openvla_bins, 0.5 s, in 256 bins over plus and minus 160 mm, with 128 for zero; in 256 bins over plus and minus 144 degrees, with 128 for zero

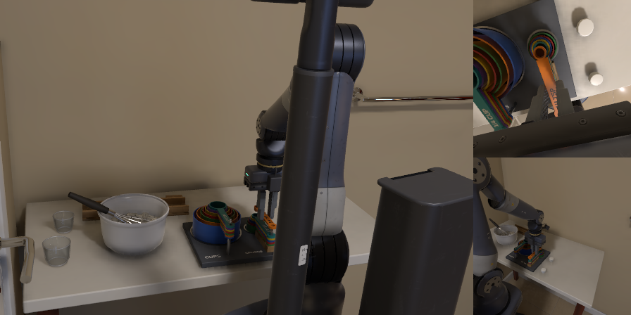R 71 137 1268, -7 94 34, 95 -5 32, 15. Base. Camera 1491, 7 -94 -35

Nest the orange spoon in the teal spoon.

127 129 129 128 128 128 21 128 128 128
